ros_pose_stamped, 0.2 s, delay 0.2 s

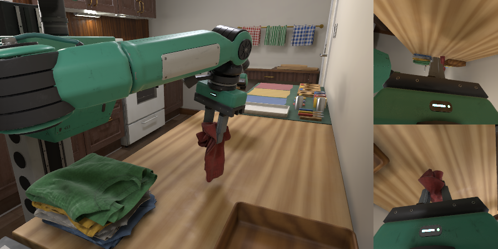R 579 -31 133, -16 6 -98, -92 34 17, 25. L 501 318 134, 0 -77 -64, 100 1 0, 0. Base. Camera 773 -576 352, -41 85 -32, 90 43 -1
right_pose: {position: {x: 0.5790, y: -0.0305, z: 0.1334}, orientation: {x: 0.569, y: -0.817, z: -0.073, w: 0.049}}
right_gripper: {position: 0.0253}
left_pose: {position: {x: 0.5006, y: 0.3181, z: 0.1340}, orientation: {x: 0.637, y: 0.643, z: -0.301, w: 0.301}}
left_gripper: {position: 0.0000}
base: {forward: 0.0000, left: 0.0000, turn_left: 0.000}

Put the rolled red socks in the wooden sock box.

right_pose: {position: {x: 0.5832, y: -0.0406, z: 0.1340}, orientation: {x: 0.575, y: -0.814, z: -0.069, w: 0.047}}
right_gripper: {position: 0.0252}
left_pose: {position: {x: 0.5005, y: 0.3181, z: 0.1340}, orientation: {x: 0.637, y: 0.643, z: -0.301, w: 0.301}}
left_gripper: {position: 0.0003}
base: {forward: 0.0000, left: 0.0001, turn_left: 0.000}
